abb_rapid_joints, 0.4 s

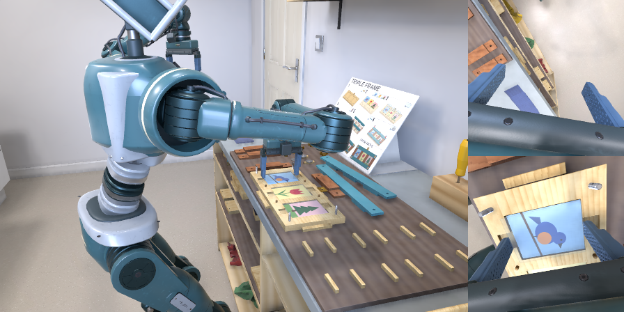R joints 79 28 -90 101 -99 84 3, 430 -69 48, -2 5 -100, 94 -34 -3, 101. L joints 134 76 -97 120 -60 115 -102, 302 330 326, 0 -1 -100, -47 88 -1, 110. Torso joints 378. Base. Camera -243 -872 515, 49 79 -36, 84 -54 -2
T_ROB_R: MoveAbsJ [79.1,28.4,-90.5,101.0,-98.8,83.9,3.0], vmax, fine, tool0;
T_ROB_R: g_MoveTo 100.9;
T_ROB_L: MoveAbsJ [134.4,76.4,-96.6,120.2,-60.2,115.1,-101.6], vmax, fine, tool0;
T_ROB_L: g_MoveTo 110.0;
Set_torso [378.2];
Set_base [0.0,0.0,0.0];

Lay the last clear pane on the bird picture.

T_ROB_R: MoveAbsJ [78.7,28.5,-90.7,100.9,-99.1,83.6,2.8], vmax, fine, tool0;
T_ROB_R: g_MoveTo 91.0;
Set_base [-0.1,0.2,0.0];
